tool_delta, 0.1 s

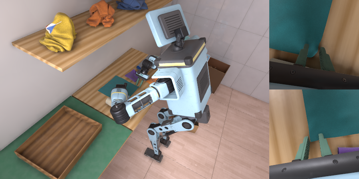R 151 1126 1220, -27 90 -34, -86 -6 51, 24. L 18 1129 1020, 10 94 32, 85 8 -52, 28. Base. Camera 1149, 7 69 72, 99 -10 0

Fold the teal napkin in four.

R501493500501500501500 L500510499498500500500 B500500500
